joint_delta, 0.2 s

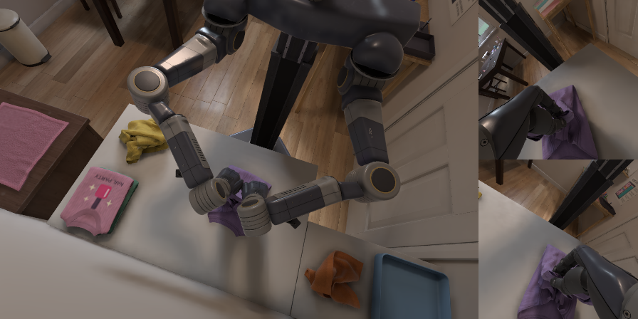R joints 11 89 -101 61 121 -96 -123, 456 -50 892, 10 -1 -99, -98 14 -10, 0, tips 16 37 126, 23 52 126, 4 52 127, -12 48 122, -28 49 110. L joints 15 82 -89 63 108 -104 -122, 460 70 893, 11 1 -99, 99 13 11, 1, tips 15 -36 126, 20 -52 126, 4 -52 126, -13 -47 122, -27 -49 109. Torso joints 546. Base. Camera 657 34 1615, -41 -9 -91, -37 92 7

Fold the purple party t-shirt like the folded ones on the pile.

R470476496418489479454499t501517494i498490496m500494497r500499500l500501500 L465487497415489491448499t501481494i499510497m500505498r500501500l500500500 B500500500
